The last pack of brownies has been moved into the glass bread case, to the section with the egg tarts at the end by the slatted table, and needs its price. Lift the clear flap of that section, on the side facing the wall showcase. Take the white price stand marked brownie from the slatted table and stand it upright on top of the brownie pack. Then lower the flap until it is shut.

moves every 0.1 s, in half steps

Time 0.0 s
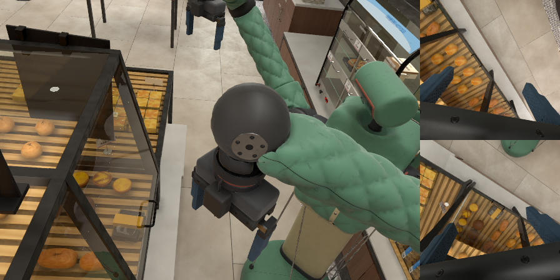C543 R506607483500600500571500430110e547611586 L518607319500600500571500430110e632608316

R504498500500500500494 L506498500500500500494
R500504504500504498500 L504506508502496498500e482502510
R494516512498512494490e498506504 L504520518508490494490e484498514
R488530522496520492500e506512514 L502534530512482492500e486492516
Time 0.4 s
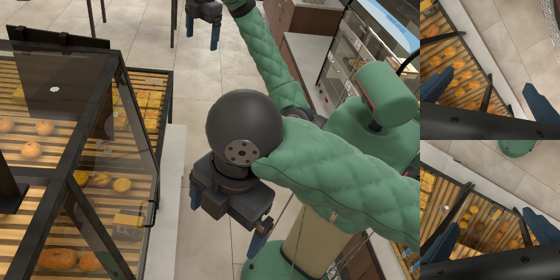C543 R505610484503600499567497426100e548612588 L518611321503600504575500434110e633607316

R484542528494524490497e524504518 L500544540516476490487e488490518
R478548532494528488500e526506520 L500550548518474488500e488488520
R476552534494532486496e508522520 L502556548520474486496e484496516
R472558534494534486500e512520520 L500560550520472486500e478514504
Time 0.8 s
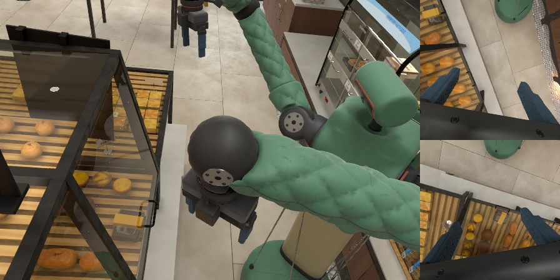C543 R499621491512599493549488414093e553616593 L517622331510598518586500449093e634603319

R470560534494532486497e528502516 L498564550522470486497e474532490
R470560534494532488500e524506516 L498564548522470486500e474538484
R472560532494532490496e508522518 L500560546520472486496e478536484
R470564536494534490500e502530520 L500562550522472486500e478540482
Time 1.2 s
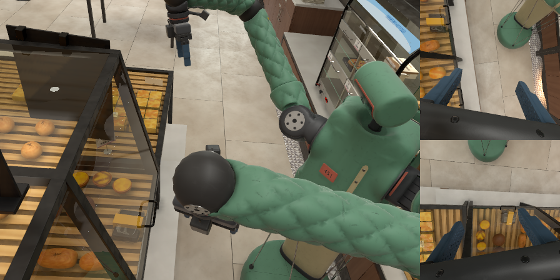C543 R492633497518597485528481406086e560619599 L516635341514593533594497467086e633609315

R468564538494534490496e502528516 L500562552522470486496e480542480
R468564538494534490500e502522514 L498562550522470486500e482542480
R466566536496534490497e502518512 L498564550522470486497e482542480
R466568536496534490500e502514508 L498564548522472488500e484544480
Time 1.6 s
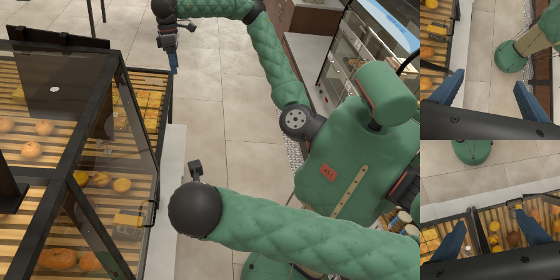C543 R483650506522594475498475403079e563624603 L514651353515584553599489490079e632616310

R466566534494534490496e502514508 L498564546522472488496e486546480
R466564534494534492500e500512506 L496564546522470488500
R466566536496532492497e498510506 L496564548520472488497
R466570536494534492500e496510504 L496568550522472486500
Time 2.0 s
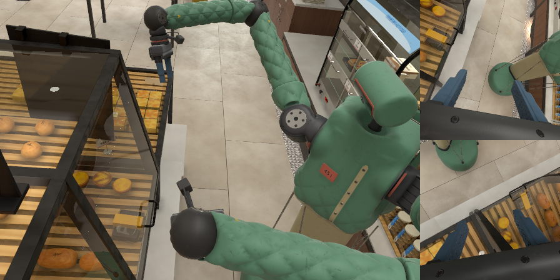C543 R475665514521591465473472408072e567626606 L512665363509573567598480508072e633623304

R464568536494534492496 L496568548522472486496
R462566536494534492500 L496568546522470488500
R462566532494534494496 L496566544522470488496
R464568532494534494500 L496568544522470488500e488554482
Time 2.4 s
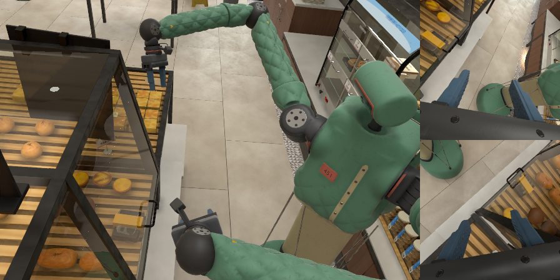C543 R466681521517588456449470420064e568628608 L511680373500561579591467525064e633634298

R466566532494534494497e484508498 L494566544522472488497e486550486
R464566534494536492500e482508498 L494570544522472488500e486556484
R464564532494534494500e478512498 L494568544522472488500e486562484
R474548524494526496500e480514498 L496552532516478490500
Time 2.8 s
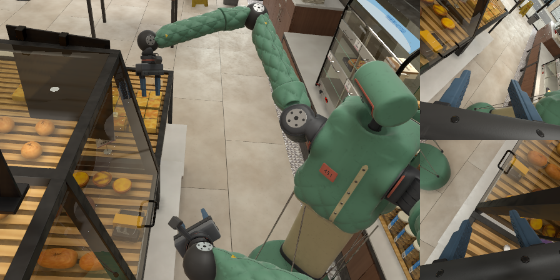C543 R458695528510585449429470436061e568630608 L508696383489548587581454536061e633644294

R490520512 L500522514508490496500
hold
L506496500
hold
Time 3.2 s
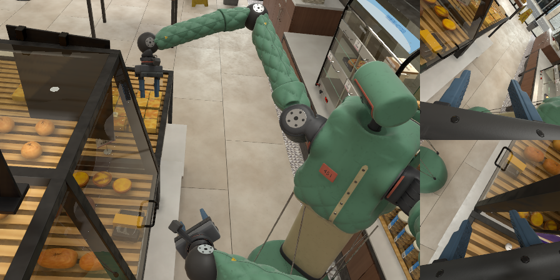C543 R457697528509585447427469439061e568630608 L508697384487547587580453537061e634647293

hold
R502496498
R504494498 L504496500
hold
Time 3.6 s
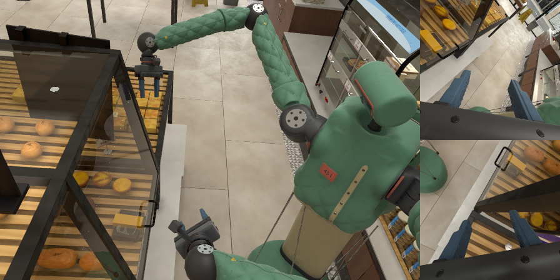C543 R457697528509585448427469439061e568630608 L508697384487547587580453537061e633647293

hold
R504494500
L504496500
R500500502500502500496 L502502502502498500496
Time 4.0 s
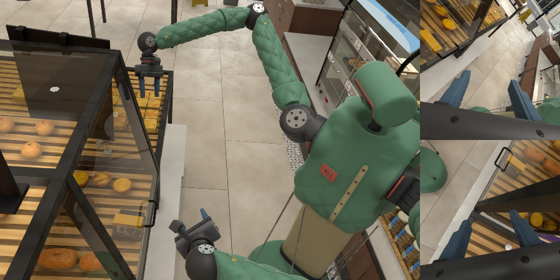C543 R457696528508585448427469439061e568630608 L508697384487547587580453537061e634646293

R486524512498514496500 L498526518508488494500
R472550524494528494497 L494554534516476490493
R464564530492534494500 L492570542522472488500e482570490
R464562530492534494496 L492570540524472488496
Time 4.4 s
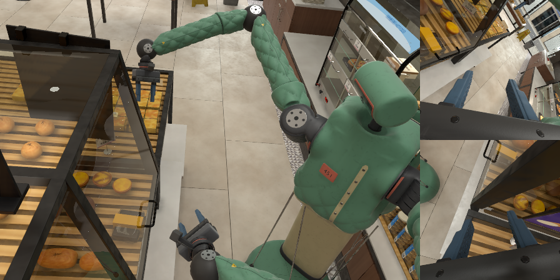C543 R450707533502582443415471456050e566632609 L506709391476537590570442543050e633655291

R466558528492534494500 L494568540522472486500
R468558528492534494500 L494570540522470486500
R468556526492534494500 L492568538522470488500
R468554524492534496500 L492566536522472488500
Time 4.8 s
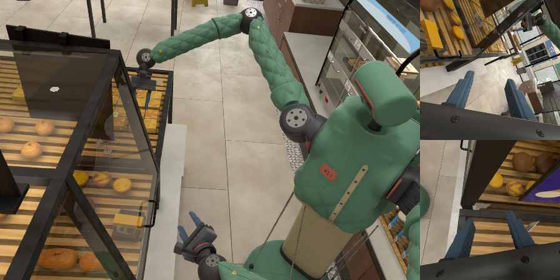C543 R442721539491578439406473480050e563636609 L504724399459526588554429546050e632673288

R468554524492536496500 L490568538524472488500
R468552524492536494500 L490568538524472488500
R468550522490534494500 L490566536522472488500
R468550522490534496500 L488566536524472486500
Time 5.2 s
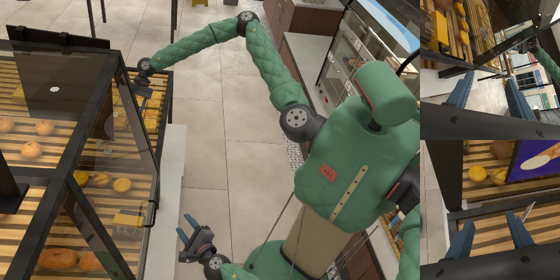C543 R435733544478575437403477507050e560640610 L501739407444516581537417542050e631698289

R470546522490534496500 L486562534524472488500
R472544520490534496500 L488564534524472488500
R474542518490534496500 L488562532524472486500
R474540518490534494500 L486560532524472486500
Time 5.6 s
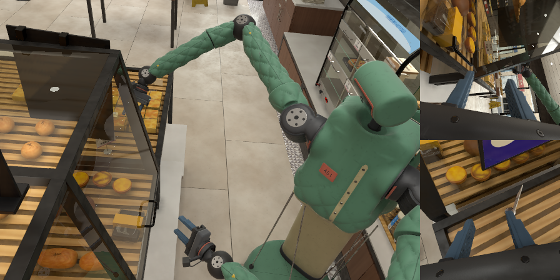C543 R428743548466571439407483532050e557644610 L497753414430509571520407532050e633728295

R474538516488534494500 L486556532522472488500
R474536514488534496500 L484556532524472486500
R476534512488534496500 L482552528524474486500
R478532512488532496500 L482550528524474488500e521642598
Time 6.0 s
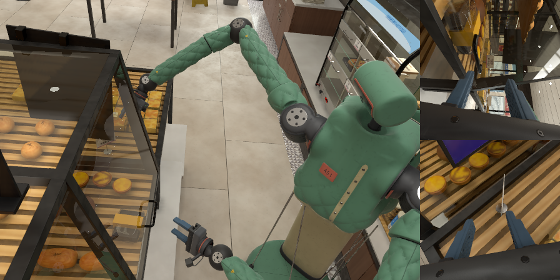C543 R422752551453567442418491556050e554648610 L493766421418506557505402518050e637758309

R482524510490530496500 L484542524522476488500e521628600
R486520508490526496500 L486534522520478488500e517604594
R490514506492522496500 L486524516516482492500
R492512504494518498500 L490520514512486494500
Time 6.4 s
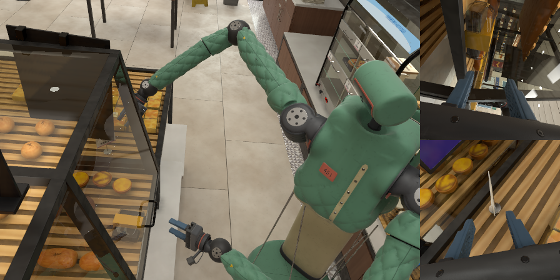C543 R418756553446565447429498570050e552651610 L489773425411506546496400504050e642780327

R494508502496512498500 L492514510508490494500
R496502500496508498500 L494508506506492496500
R500498502498506500500 L498504502504494498500
hold
